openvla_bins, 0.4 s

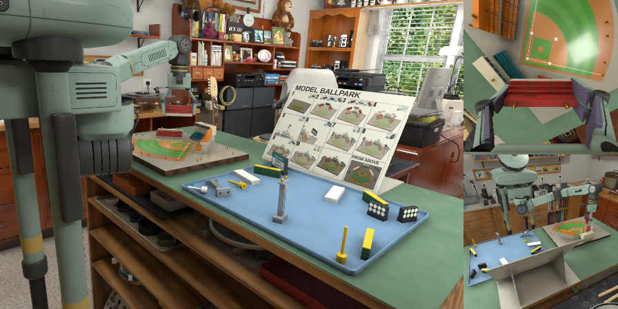R -201 -161 1320, -5 96 27, -99 0 -16, 99. Base. Camera 349, 5 -96 -27

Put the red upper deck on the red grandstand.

99 148 166 126 163 138 195 128 128 128
